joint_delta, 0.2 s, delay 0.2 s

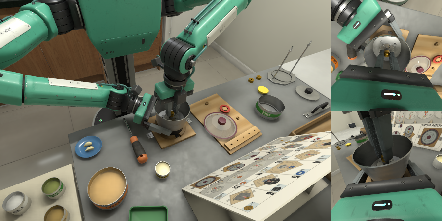R joints 93 38 -121 124 -23 -38 -67, 558 2 51, 63 73 -26, 76 -65 -1, 105. L joints 117 13 -118 96 116 -68 72, 559 1 95, 0 0 -100, -1 100 0, 17. Torso joints 541. Base. Camera 906 -230 550, -58 35 -74, 46 89 6

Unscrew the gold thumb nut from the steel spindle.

R502498497500503498496491 L553470430501568558956490 B500500500
